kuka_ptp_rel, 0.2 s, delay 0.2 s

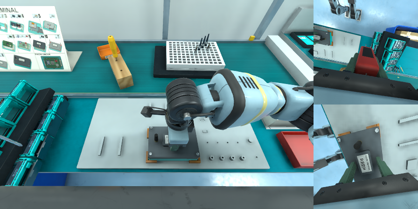R joints 102 25 -86 120 -105 95 4, 376 -54 76, 0 1 -100, 100 0 0, 60. L joints 148 73 -75 129 -54 115 -114, 310 322 360, -1 -1 -100, 0 100 -1, 42. Torso joints 374. Base. Head 0 54. Camera 199 0 516, 58 0 -81, 0 -100 0

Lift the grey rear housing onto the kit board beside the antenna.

R: PTP_REL {A1 -0.03, A2 -0.02, A3 -0.01, A4 -0.09, A5 0.00, A6 -0.02, A7 -0.08}
R: GRIP(32.0)
L: PTP_REL {A1 -0.04, A2 -0.01, A3 -0.03, A4 -0.05, A5 -0.06, A6 0.00, A7 -0.05}
L: GRIP(32.5)
